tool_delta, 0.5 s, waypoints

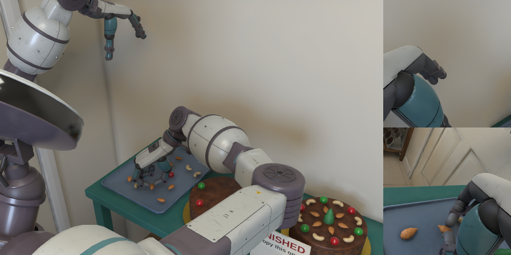R -148 852 1047, -4 100 -1, -99 -4 -15, 1, tips 24 41 133, 27 71 136, 9 54 83. L -218 437 1245, 13 98 18, -63 22 -74, 119, tips 22 14 152, 30 -130 154, 6 -130 154. Camera 1726, -1 52 86, 100 2 0

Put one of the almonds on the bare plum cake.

R518475477500498542499t501503498i500498499m500501501 L501500500500499500500
